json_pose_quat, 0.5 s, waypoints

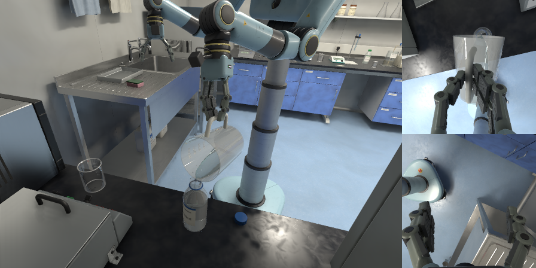R 531 -193 347, 7 21 -97, 94 -33 0, 104. L 562 330 319, 12 30 -95, 45 -87 -22, 11. Camera 845 735 557, -44 -74 -51, -87 49 4
{"right": {"position": [0.531, -0.193, 0.347], "rotation": [0.067, -0.810, -0.576, -0.091], "gripper": 0.104}, "left": {"position": [0.562, 0.330, 0.319], "rotation": [0.134, -0.961, -0.222, -0.092], "gripper": 0.011}}

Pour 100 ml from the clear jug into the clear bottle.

{"left": {"position": [0.563, 0.330, 0.319], "gripper": 0.000}}
